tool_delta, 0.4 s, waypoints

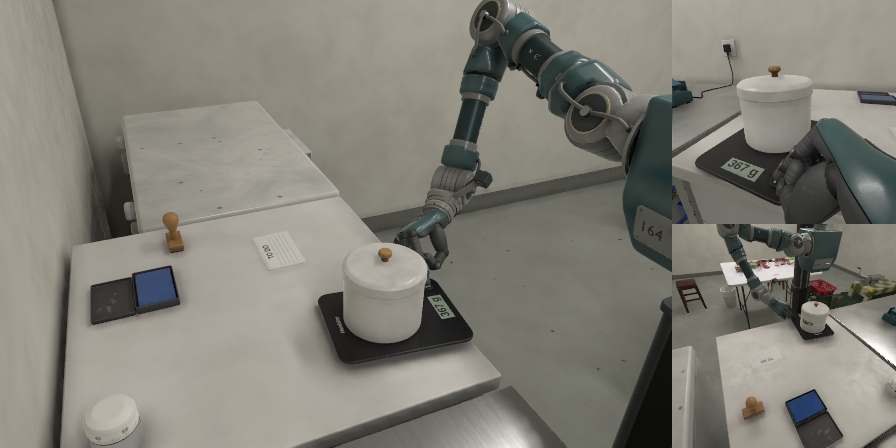R 157 550 761, 6 69 -72, -88 -31 -37, 0, tips 21 44 80, 17 49 125, 6 44 75, -10 40 66, -22 39 60. Camera 581, 0 50 87, 100 0 0

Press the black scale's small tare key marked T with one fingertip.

R530494445499504508501t500500500i500499500m500500500r500500500l500500501
